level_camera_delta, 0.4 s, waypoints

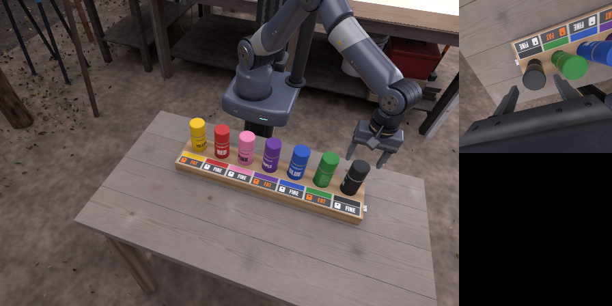R 399 634 535, 0 100 0, -93 0 36, 74. Base. Camera 820, 1 75 66, 100 -2 0

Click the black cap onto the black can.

R470448547501501500500 B499500500
